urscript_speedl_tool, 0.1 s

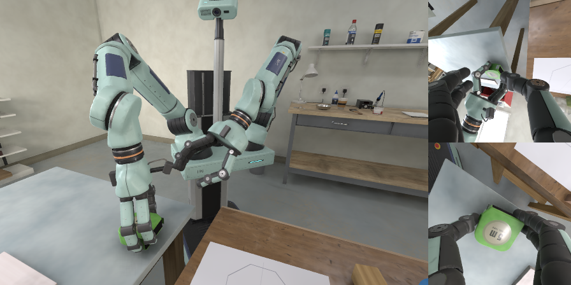R -154 357 390, 13 99 -3, 13 -5 -99, 73, tips 0 -52 176, 15 37 177, -15 51 178. L -36 274 477, -57 74 -36, 77 32 -56, 60, tips 0 12 177, 15 -70 178, -15 -70 178. Camera 395, 0 34 94, 100 -1 0

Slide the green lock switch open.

speedl(in_tool([-0.022, 0.010, 0.004, 0.06, 0.04, -0.57]), a=5) # right
rq_move(158) # right
set_thumb([0.000, 0.000, 0.000]) # right
set_index([0.000, 0.000, 0.000]) # right
set_middle([0.000, 0.000, 0.000]) # right
speedl(in_tool([-0.002, -0.013, 0.093, -0.16, 0.14, 0.72]), a=5) # left
rq_move(154) # left
set_thumb([0.000, 0.000, 0.000]) # left
set_index([0.000, 0.000, 0.000]) # left
set_middle([0.000, 0.000, 0.000]) # left
